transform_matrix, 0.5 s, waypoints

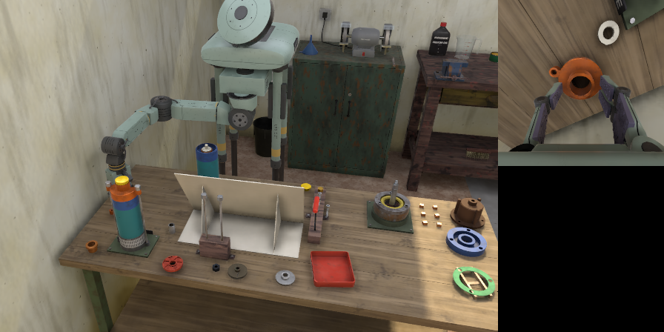R 639 -411 73, 0 0 -100, 87 -50 0, 63. Base. Camera 1957 408 1142, -83 -18 -53, -21 98 0
matrix: 0.499 0.866 -0.001 0.639 0.866 -0.499 -0.002 -0.411 -0.003 0.000 -1.000 0.073; gripper: 0.063
base: 0.000 0.000 0.000

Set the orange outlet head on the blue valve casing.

matrix: 0.499 0.866 -0.002 0.639 0.866 -0.499 -0.002 -0.411 -0.002 -0.001 -1.000 0.051
